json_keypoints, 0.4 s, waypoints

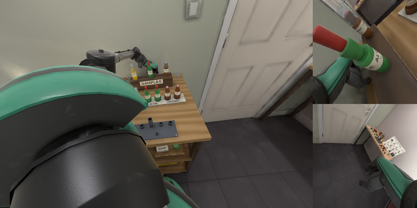R 391 -370 272, 0 0 -100, 98 18 0, 10, tips 15 29 125, 15 65 125, 6 43 74, -10 40 66, -21 39 59. L 442 717 41, 5 15 -99, -94 34 0, 15, tips 15 -25 124, 15 -67 126, 6 -43 74, -10 -40 66, -21 -39 59. Base. Head 57 42. Camera 95 70 468, 33 62 -71, 83 -55 -10
{"right": {"points": [391.3, -369.8, 391.7, 376.2, -372.3, 271.7, 406.2, -367.0, 271.7], "thumb": [15.3, 28.5, 124.8], "index": [15.5, 64.5, 125.5], "middle": [6.0, 43.4, 74.1], "ring": [-9.6, 40.3, 65.8], "little": [-21.4, 39.4, 59.2]}, "left": {"points": [435.8, 699.1, 159.6, 425.3, 723.0, 41.2, 458.3, 711.0, 41.0], "thumb": [14.8, -24.9, 124.4], "index": [15.3, -66.9, 125.7], "middle": [6.4, -43.1, 73.8], "ring": [-10.3, -40.0, 65.9], "little": [-21.2, -39.0, 59.3]}, "base": [0.0, 0.0, 0.000], "head": [0.992, 0.733]}

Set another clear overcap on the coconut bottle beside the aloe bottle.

{"right": {"points": [391.5, -369.1, 391.6, 376.5, -372.0, 271.6, 406.3, -366.7, 271.6], "thumb": [15.2, 28.8, 124.8], "index": [15.0, 63.9, 125.5], "middle": [6.7, 43.7, 73.4], "ring": [-9.4, 39.4, 65.9], "little": [-21.5, 39.7, 58.9]}, "left": {"points": [435.8, 699.1, 199.6, 432.4, 720.4, 81.2, 451.2, 713.6, 81.1], "thumb": [15.8, -33.0, 123.3], "index": [16.3, -58.0, 123.5], "middle": [6.5, -43.2, 69.0], "ring": [-10.1, -40.4, 61.1], "little": [-20.3, -39.0, 55.8]}, "base": [-0.4, 0.2, 0.000], "head": [0.979, 0.733]}
